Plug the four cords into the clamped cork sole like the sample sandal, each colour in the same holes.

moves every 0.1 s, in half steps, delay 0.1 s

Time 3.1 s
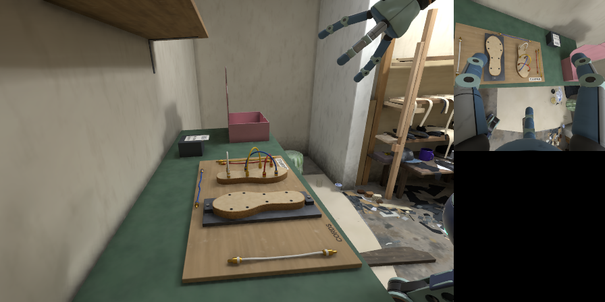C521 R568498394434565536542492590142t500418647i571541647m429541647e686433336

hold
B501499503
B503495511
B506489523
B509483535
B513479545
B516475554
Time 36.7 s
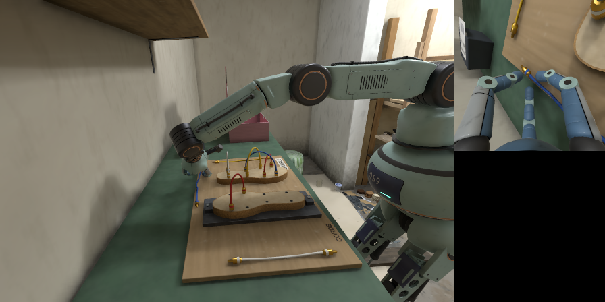C521 R469590442500569572485571432022t500480647i516508647m483509647e550515402

R501512508t500505500i495499500m506497499
R501512506t500505500i496500501m506497500
Rt500505500i497501502m505497500
R500508502t500505500i497502502m501500500
R500508500t500501500i496502501m500501499
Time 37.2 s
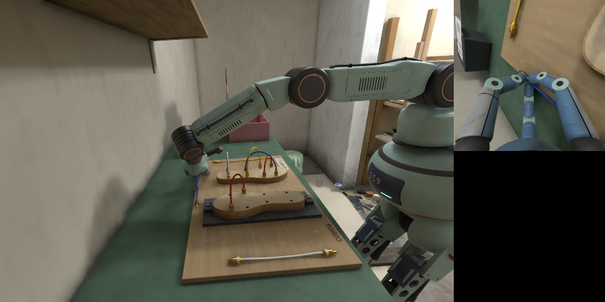C521 R469592443500569572485571432007t500487647i509501645m488506648e549516403

Ri496501501
R500504502t500500499i495501501
R500496504i495501501
R499486506i495500500
R499478506t500505498i495499497m507498497
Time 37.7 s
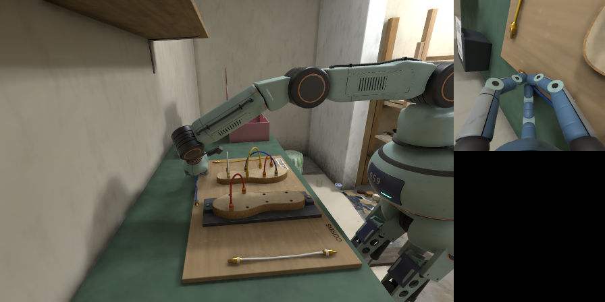C521 R469591444500569572485571432006t500487647i504501647m486507647e549515403

R501476506t500508496i491496493m512495494
R501480506t500505500i497499499m507498499
R500488504i499500500m501500500
Rt500504501i499501500
Rt500506500i499500499
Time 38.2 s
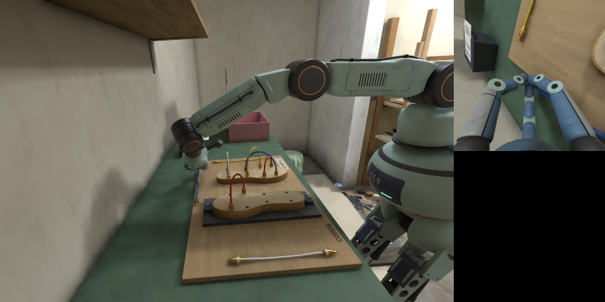C521 R469587445500569572485571432004t500490647i505502648m487507648e550511404

Rt500507499m502499499
Rt500508499
Rt500506497i494495496m507496497
Rt500512493i485489490m515491492
Rt500517489i478485484m522487486
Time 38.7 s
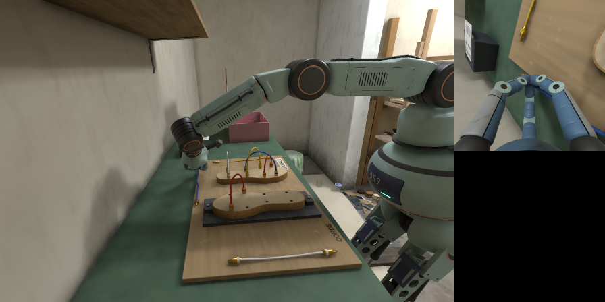C521 R469587445500569572485571432002t500495648i505505648m488507647e550511404

Rt500518488i477484482m522487485
Rt500517489
Rt500514492i480486486m516491489
Rt500511494i484488489m513493492
Rt500503496i492493493m507496495
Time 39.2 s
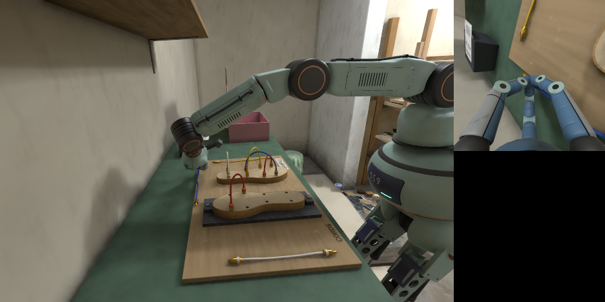C521 R469587445500569572485571432000t500496647i504505648m491505646e550511404

R500498498t500489499i507501498m495503499
Rt500480500i517508499m487508500
Rt500481500i518510499m486509501
hold
Rt500495500i507504500m495503501
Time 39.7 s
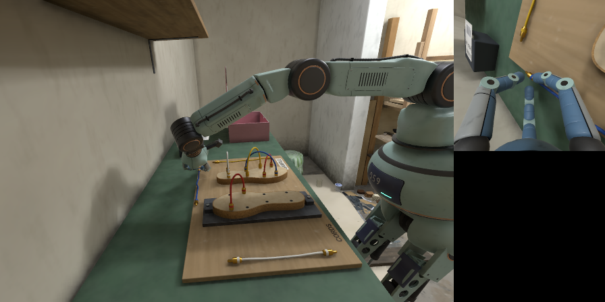C521 R469586445500569572485571432025t500478647i516510646m482510646e550511404

hold
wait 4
R500498498
R502498496
R501496494500498498500
R503492486502496498500
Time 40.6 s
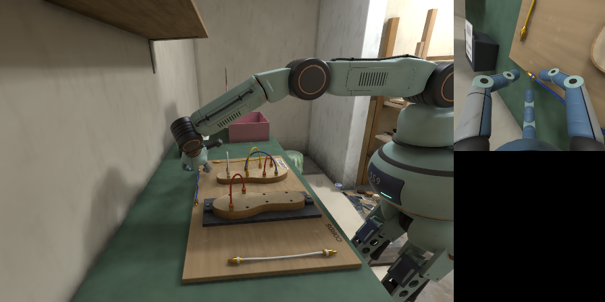C521 R469586444500569572485571432038t500473647i523514646m477513647e550510403

R508486475504492496500
R514476457505484493500
R519466440507476491500
R526460429509470489500
R531456421511466489500
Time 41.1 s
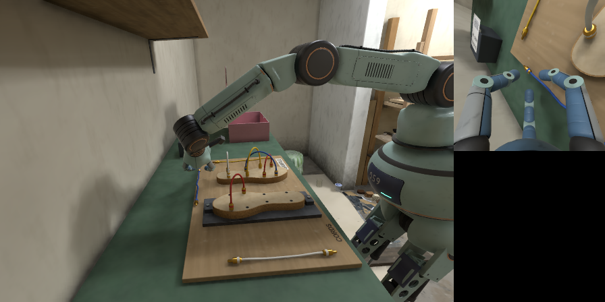C521 R472580433493566575500575434038t500473647i523514646m477513647e553495396

R535456421511464493500
R537458422512460495500
R539458420512458495500
R539460418508458497500
R539464416504458504500
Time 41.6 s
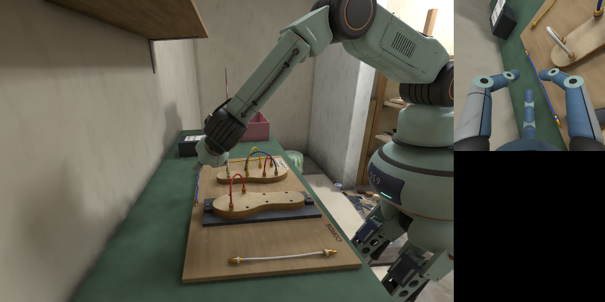C521 R480567411468558575527581448038t500473647i523514646m477513647e566473385

R540468412503458506500
R542474408499458508500
R542480406495460510500
R544488404491460509500
R544498404489460507500
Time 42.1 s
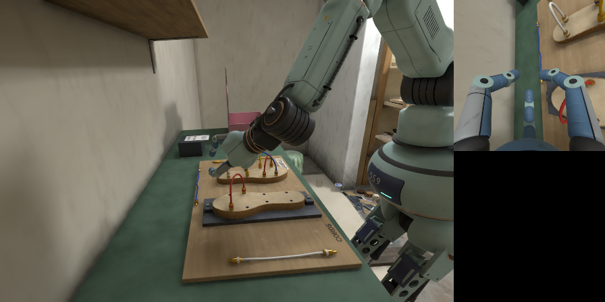C521 R490560385437554555538584461038t500473647i523514646m477513647e579458379

R544510402490458505500
R542522404494456501500
R540534406498454496500
R540544410499454492500
R541556416503456490500
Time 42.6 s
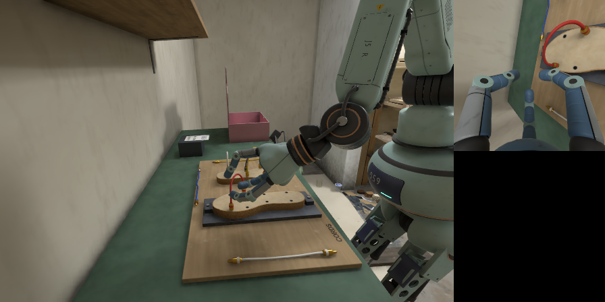C521 R501565358420556522551582475038t500473647i523514646m477513647e585455373

R538562424507458489500
R531564439507462489500
R524562456507470489500
R514546475505480492500
R507530485504488496500
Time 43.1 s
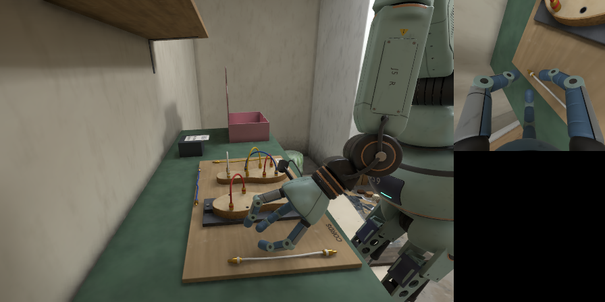C521 R509580341422563501562578498038t500473647i523514646m477513647e583461367

R502516496
hold
hold
R500500500
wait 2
R483512493t500505500i497498501m505497500
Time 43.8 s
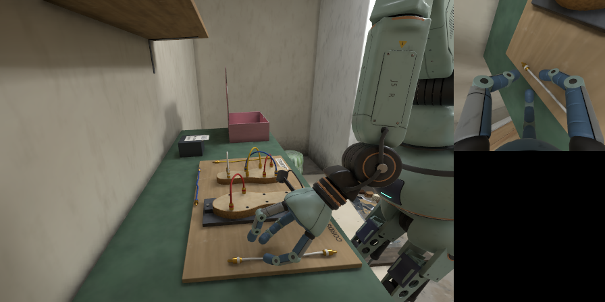C521 R510585339423564498564577502038t500473647i523514646m477513647e581464366

R467524487500502500500
R465528489t500505500i496498500m505497500
R471522494t500505500i495497500m505497500
R478516500t500505500i495497500m505497500
R486512501t500505500i495497500m505497500
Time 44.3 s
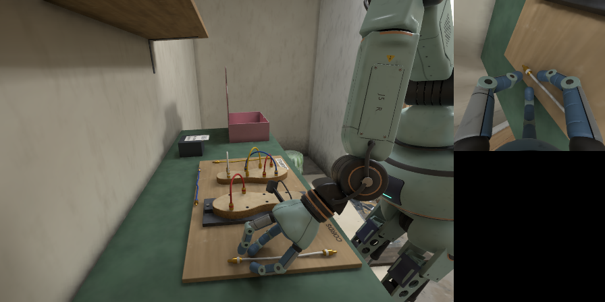C521 R503590337423564498564577502024t500480647i518510647m483510647e577471364

R492510499t500505500i496498500m505498500
R496510498t500505500i496499500m505499500
R498510500t500505500i496500500m505499500
Rt500505500i496501501m504500501
R498508500t500505500i496501501m504500501
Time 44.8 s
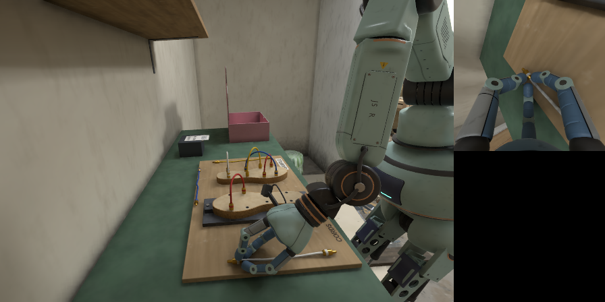C521 R501592337423564498564577502009t500487647i512504645m490503646e576472364

Rt500501500i496501501m504500501
R500502500t500500499i496501501m505500500
R500494500t500500499i495501501m506499500
R498484500i494500500m507499499
R500476500i493498499m508498498
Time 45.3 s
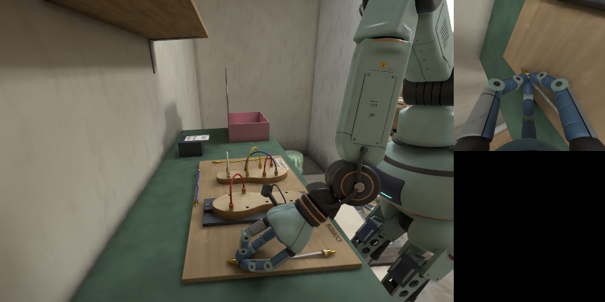C521 R501591337423564498564577502004t500489647i510503647m492502648e576472364

R502476500i492497498
R500480500t500501500i494499498m507498497
R500488500t500506498i489496494m513495493
Rt500511494i482492488m520491487
Rt500516491i475488482m526487481
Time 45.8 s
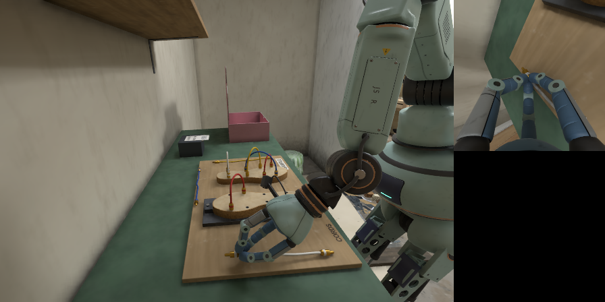C521 R501586337423564498564577502001t500490646i508502649m493502649e578468365

Rm526487481
Rt500513493i477490484m525489483
Rt500508496i482493489m519492488
R500496500t500504498i488496493m514495492
R502480502498496496500t500503498i489497494m513495493
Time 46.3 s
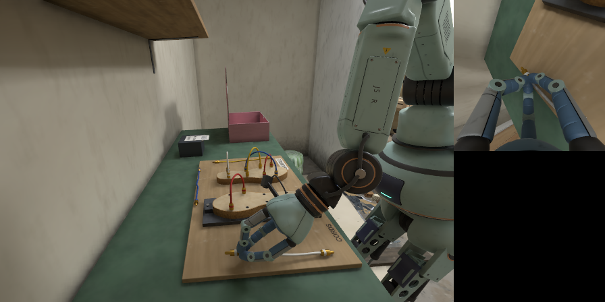C521 R501586337423564498564577502000t500492645i508501648m494501648e578468366

R507460505493490495500t500504498i488496494
R518444519493486489500t500506498i487495493m515494492
R529436534492482481500t500507497i485495492m516493491
R538434547488484473500i484494491m517493490
R545438558483490465500t500508496i483493490m518492489
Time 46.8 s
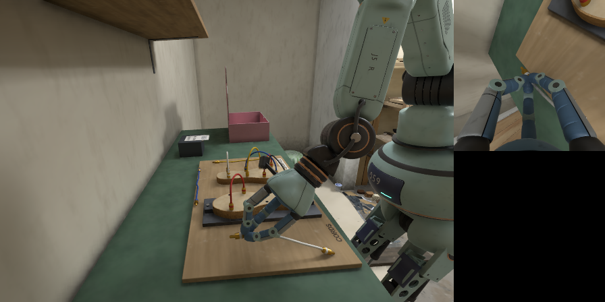C521 R505575340430570488570571505000t500492646i508502648m494501649e584455375

R545450560482500459500t500509495i482493489m519491488
R539460555482508455500t500510495i481492488m520491487
R530470548482518453500t500510494i480491487m521490486
R528476548484524451500t500511494i479491486m522490485
R524482546486530451500i478490485m523489484
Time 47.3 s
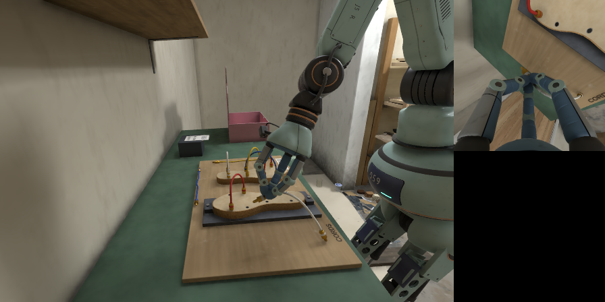C521 R517561356461589474592538490000t500492645i508502648m494501649e595440395

R519484538488532453500t500508496i483493490m519492489
R517488535490536453500t500503498i488496494m513495493
R515492533490536455500
R515494533488538455500t500504498i487496493m514494492
R515496533488540457500t500506497i486495492m515494491
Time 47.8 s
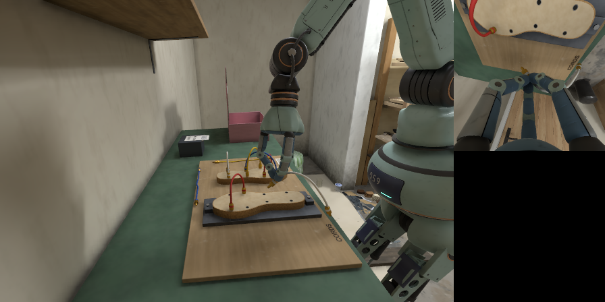C521 R523558365489595471592498461000t500491646i508502648m494501649e593440399

R515498533486542459500t500507497i485494492m516493491
R513500531487542461500i484494491m517492490
R515502533483542463500t500508496i483493490m518492489
R515504533481544468500t500509496i482493489m519491488
R515508533479546472500t500510495i481492488m520491487
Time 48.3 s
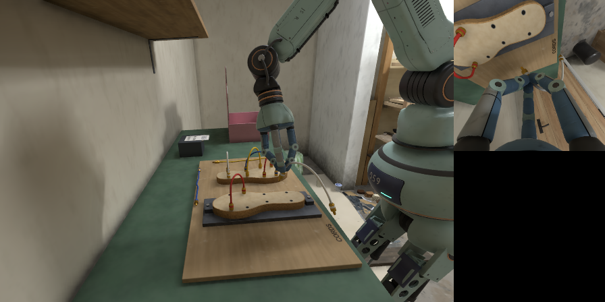C521 R529558375512589455559458431000t500492646i508502648m494501649e586445407

R517510533478548476500t500510494i480491487m521490486
R519514534478552482500t500506497i485494492m516493491
R519518534481554490500t500503498i488496494m513495493
R521524532486554495500
R521530530490552497500t500505498i487495493m515494492
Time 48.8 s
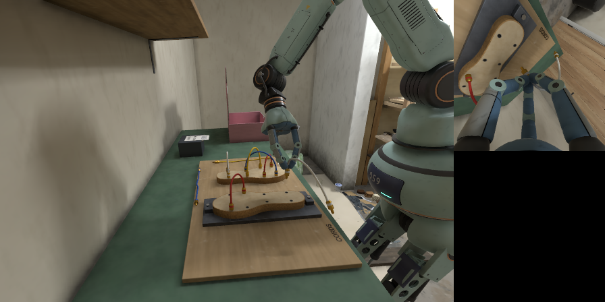C521 R533561383502577436518437424000t500492646i508502648m494501649e586445415

R518538526496548498500t500506497i485495492m516493491
R512540521502538500500t500507497i484494491m517493490
R507536513504524498500t500508496i483493490m518492489
R503532508502510496500t500509495i482493489m519491488
R498520502t500509495i481492488m520491487
